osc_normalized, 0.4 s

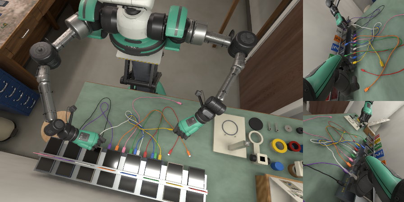R 594 -80 127, 8 2 -100, -3 100 2, 10, tips 18 29 107, 18 63 109, 6 45 64, -10 43 56, -22 41 51. L 470 335 158, 24 11 -96, -45 89 -2, 10, tips 17 -29 106, 18 -65 107, 6 -43 74, -10 -40 66, -22 -39 59. Base. Camera 672 218 909, -41 -9 -91, -20 98 0

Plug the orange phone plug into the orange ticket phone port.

[-0.159, -0.204, 0.230, -0.003, -0.079, -0.118, 0.69, -0.001, -0.002, -0.009, 0.000, 0.007, -0.003, 0.000, -0.004, 0.040, 0.001, -0.017, 0.042, 0.005, -0.014, 0.037, 0.288, 0.270, -0.373, -0.108, 0.167, 0.071, 0.76, 0.000, 0.000, 0.000, 0.000, 0.000, 0.000, 0.000, 0.000, 0.000, 0.000, 0.000, 0.000, 0.000, 0.000, 0.000, 0.000, 0.000, 0.000]
